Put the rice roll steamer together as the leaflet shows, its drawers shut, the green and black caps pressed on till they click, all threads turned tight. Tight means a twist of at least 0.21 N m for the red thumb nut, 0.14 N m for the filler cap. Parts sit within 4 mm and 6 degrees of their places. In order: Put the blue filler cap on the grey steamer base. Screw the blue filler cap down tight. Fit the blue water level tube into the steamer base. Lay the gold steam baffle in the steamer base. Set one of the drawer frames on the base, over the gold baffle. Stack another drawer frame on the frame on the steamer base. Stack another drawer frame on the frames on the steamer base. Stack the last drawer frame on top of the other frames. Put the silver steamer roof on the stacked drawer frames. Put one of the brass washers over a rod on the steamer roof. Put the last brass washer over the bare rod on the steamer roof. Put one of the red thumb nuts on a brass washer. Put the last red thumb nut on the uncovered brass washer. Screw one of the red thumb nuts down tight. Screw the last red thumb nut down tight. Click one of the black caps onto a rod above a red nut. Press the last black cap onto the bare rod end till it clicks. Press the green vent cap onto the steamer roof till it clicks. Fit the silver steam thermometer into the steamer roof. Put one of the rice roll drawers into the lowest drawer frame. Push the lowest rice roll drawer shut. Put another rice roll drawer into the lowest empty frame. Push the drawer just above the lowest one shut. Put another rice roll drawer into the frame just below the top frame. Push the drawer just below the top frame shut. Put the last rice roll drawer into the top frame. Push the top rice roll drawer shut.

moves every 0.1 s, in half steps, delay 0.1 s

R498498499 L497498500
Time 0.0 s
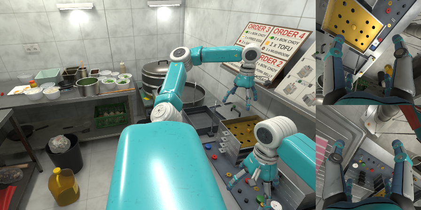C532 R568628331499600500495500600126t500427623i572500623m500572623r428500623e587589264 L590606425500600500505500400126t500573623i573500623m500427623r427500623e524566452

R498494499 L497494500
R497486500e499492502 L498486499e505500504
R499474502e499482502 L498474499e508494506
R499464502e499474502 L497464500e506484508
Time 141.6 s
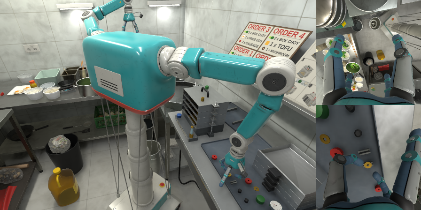C532 R579679382500600500431500572033t500477611i597500608m500523611r403500608e584555371 L448556599500600500576500435126t500573623i573500623m500427623r427500623e384532577

R502520520
R501526517
R501526508
R499520504
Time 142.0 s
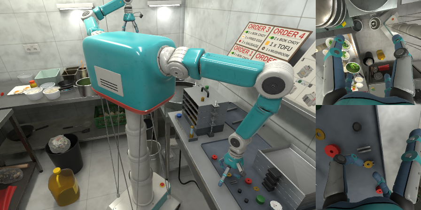C532 R580683385500600500431500572033t500477611i597500608m500523611r403500608e585559373 L448556599500600500576500435126t500573623i573500623m500427623r427500623e384532577

R499514502
R500506500
hold
hold
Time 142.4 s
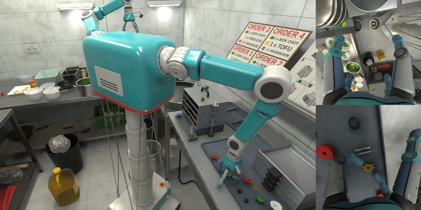C532 R580687386500600500431500572033t500477611i597500608m500523611r403500608e586563374 L448556599500600500576500435126t500573623i573500623m500427623r427500623e384532577

R498498499
Rt500504500m500496500
Rt500505500m500495500
Rm500495500
Rt500504500m500495500
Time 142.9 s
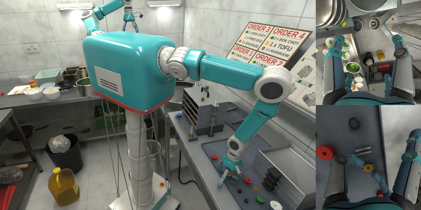C532 R580687386500600500431500572026t500480611i597500608m500520611r403500608e586563374 L448556599500600500576500435126t500573623i573500623m500427623r427500623e384532577

Rt500504500m500495500
Rm500495500
Rt500504500m500495500
Rt500504500m500497500
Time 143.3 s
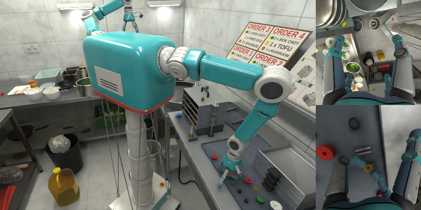C532 R580687386500600500431500572018t500484611i597500608m500515611r403500608e586563374 L448556599500600500576500435126t500573623i573500623m500427623r427500623e384532577

Rt500501499i499500501m500497498r501500501
Rt500503497i495500504m500494495r504500504
Rr505500504
R500500500t500504497i495500504m500493496r505500504
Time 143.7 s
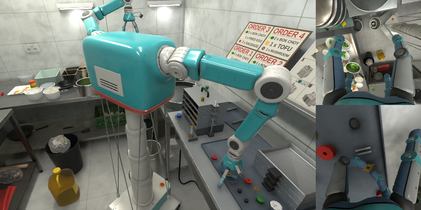C532 R580687386500600500431500572016t500485611i596500609m500514611r404500609e586563374 L448556599500600500576500435126t500573623i573500623m500427623r427500623e384532577

Ri495500504r505500504
Rt500504498i495500504m500493497r505500504
Ri495500504r505500504
Ri494500504r505500504
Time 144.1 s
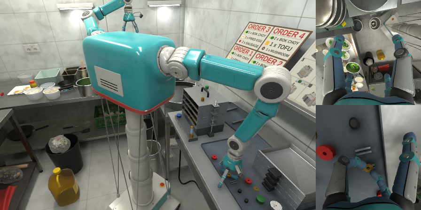C532 R580687386500600500431500572016t500485611i589500614m500514611r410500614e586563374 L447556599500600500576500435126t500573623i573500623m500427623r427500623e384532577

hold
Rr501500500
Ri497500502r499500499
hold
